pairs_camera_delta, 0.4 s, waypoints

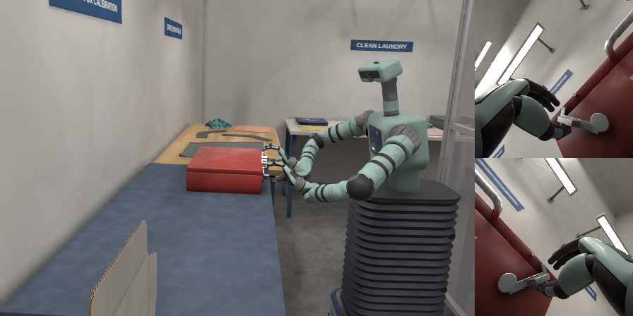R 135 -19 2051, -99 5 13, -7 -97 -22, 32, tips 12 17 104, 18 62 105, 3 62 105. L 122 60 1725, -100 7 -1, 7 97 23, 32, tips 12 -16 105, 18 -61 105, 3 -61 105. Base. Camera 528, 4 -97 -23

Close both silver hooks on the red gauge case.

R: position x=+0 y=-8 z=-8 rotation rx=+0.0 ry=-0.2 rz=-0.4 grip=-1 thumb thumb_x=+1 thumb_y=+1 thumb_z=+0 | L: position x=+1 y=-10 z=+4 rotation rx=-0.1 ry=+0.1 rz=-0.5 grip=-2 thumb thumb_x=+0 thumb_y=-2 thumb_z=+0 index index_x=+0 index_y=+1 index_z=+0 middle middle_x=+0 middle_y=+0 middle_z=+0 | base forward=+1 left=+0 turn_left=+0.0
